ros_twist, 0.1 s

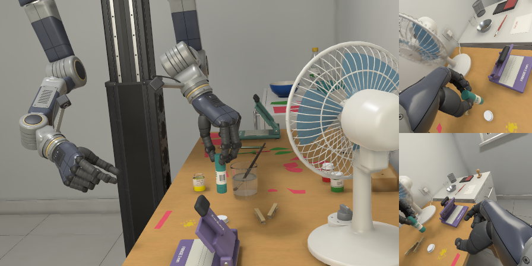R 445 96 145, -17 85 -50, 98 20 0, 29, tips 15 17 124, 15 77 125, 6 43 74, -10 40 66, -22 39 59. L 405 328 168, 0 1 -100, -56 -83 -1, 15, tips 15 -31 124, 24 -60 125, 6 -62 125, -10 -42 56, -22 -41 51. Camera 1439 460 462, -96 -16 -22, -15 99 -8

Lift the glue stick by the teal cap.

right_twist: {linear: {x: 0.000, y: 0.000, z: 0.000}, angular: {x: 0.00, y: 0.00, z: 0.00}}
right_gripper: {position: 0.029}
right_thumb: {thumb_x: 0.000, thumb_y: 0.000, thumb_z: 0.000}
right_index: {index_x: 0.000, index_y: 0.000, index_z: 0.000}
right_middle: {middle_x: 0.000, middle_y: 0.000, middle_z: 0.000}
right_ring: {ring_x: 0.000, ring_y: 0.000, ring_z: 0.000}
right_little: {little_x: 0.000, little_y: 0.000, little_z: 0.000}
left_twist: {linear: {x: 0.044, y: -0.213, z: 0.031}, angular: {x: -0.05, y: -0.01, z: -0.42}}
left_gripper: {position: 0.000}
left_thumb: {thumb_x: 0.012, thumb_y: -0.018, thumb_z: -0.006}
left_index: {index_x: 0.000, index_y: 0.000, index_z: 0.000}
left_middle: {middle_x: 0.001, middle_y: 0.010, middle_z: 0.001}
left_ring: {ring_x: 0.000, ring_y: 0.000, ring_z: 0.000}
left_little: {little_x: 0.000, little_y: 0.000, little_z: 0.000}
